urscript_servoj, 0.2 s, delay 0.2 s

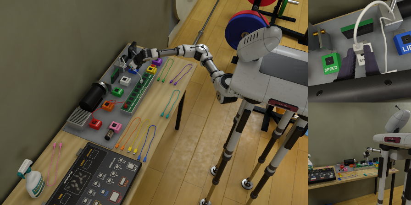R joints 52 95 -86 92 65 -66 50, 926 -66 1012, 64 -5 -77, -7 -100 0, 17. Torso joints 647. Base. Camera 209 1309 2415, 23 -62 -75, -92 -39 4
servoj([0.9119, 1.6514, -1.5077, 1.6133, 1.1363, -1.1481, 0.8726])
rq_move(216)
set_torso([0.647])
set_base([0.000, 0.000, 0.0000])

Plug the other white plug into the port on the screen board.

servoj([0.9414, 1.5407, -1.6024, 1.6233, 0.9655, -0.9652, 0.8735])
rq_move(255)
set_torso([0.644])
set_base([0.000, 0.000, 0.0001])
